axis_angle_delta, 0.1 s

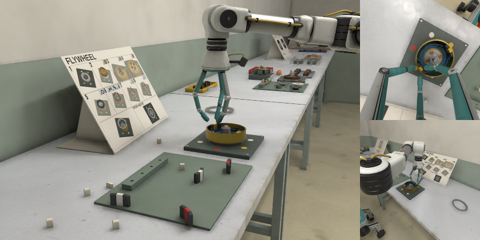R 559 -439 66, 1 1 -100, 7 100 1, 28, tips 0 -20 199, 17 10 199, -18 10 199. Base. Camera 207 598 356, 39 -88 -26, -91 -41 0

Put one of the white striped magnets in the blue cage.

position: -0.7 2.7 1.0; rotation: -0.02 0.12 -0.99 2.3; gripper: 2.8; thumb: 0.0 0.0 0.0; index: 0.0 0.0 0.0; middle: 0.1 -0.1 0.0
base: 0.0 0.0 0.0
